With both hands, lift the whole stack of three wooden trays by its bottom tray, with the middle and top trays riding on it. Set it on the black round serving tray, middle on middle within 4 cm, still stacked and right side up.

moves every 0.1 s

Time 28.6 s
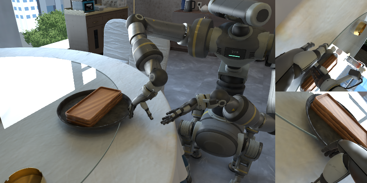C527 R505631448514598489409518538081t513489603i517588604m503587606r490590602l476588586e501545508 L534606437409461513540410515041t557426573i529377578m505368582r481375578l459396569e652637444

R469500514m500505499
R469500513m500505499
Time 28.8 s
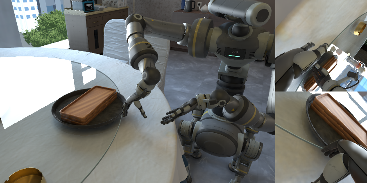C527 R498631451514598489409518538081t513489603i517588604m503588606r490590602l476588586e500545513 L534606437409461513540410515041t557426573i529377578m505368582r481375578l459396569e652637444

R469500513m500505499
R469500513m500505499
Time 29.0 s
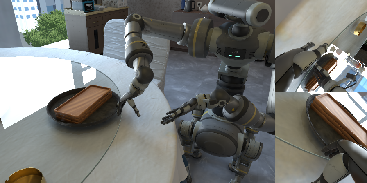C527 R493631453514598489409518538081t513489603i517588604m503588606r490590602l476588586e499546518 L534606437409461513541410515041t557426573i529377578m505368582r481375578l459396569e652637444

R469500512m500505499
R469500512
